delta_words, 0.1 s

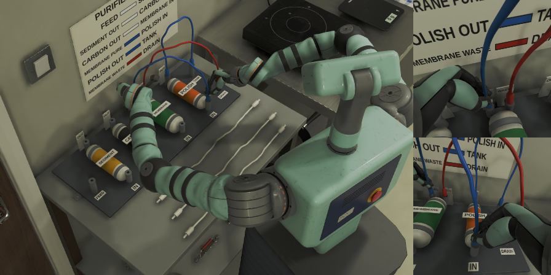R 33 1304 1224, -53 81 -25, -44 -1 90, 4, tips 14 30 105, 18 45 106, 3 48 105. L -214 1304 1214, 26 81 52, 89 1 -45, 2, tips 14 -31 104, 19 -42 105, 3 -48 105. Base. Camera 1411, 1 78 62, 100 -2 0

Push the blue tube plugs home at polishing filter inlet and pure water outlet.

R left 1 down 16 away 3 tipright 1 close 4t499509497i499492497m500499500 L left 2 down 15 away 3 tipnear 1 close 2t499493498i499504498m500502499 B500500500
